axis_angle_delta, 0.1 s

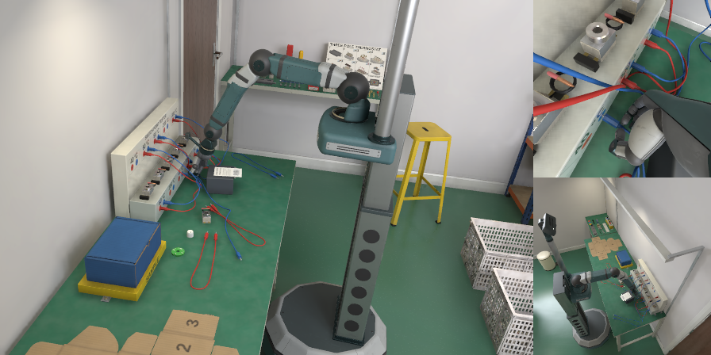R 665 -9 827, 30 58 -76, 7 -80 -59, 3, tips 18 33 104, 19 60 105, 6 43 73. Base. Camera 48 1718 1824, 15 -87 -47, -97 -21 8

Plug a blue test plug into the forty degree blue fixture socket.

position: 0.0 0.0 0.0; rotation: -0.64 0.49 -0.59 0.2; thumb: 0.0 -0.3 0.2; index: -0.1 0.4 0.3; middle: 0.0 0.0 0.2
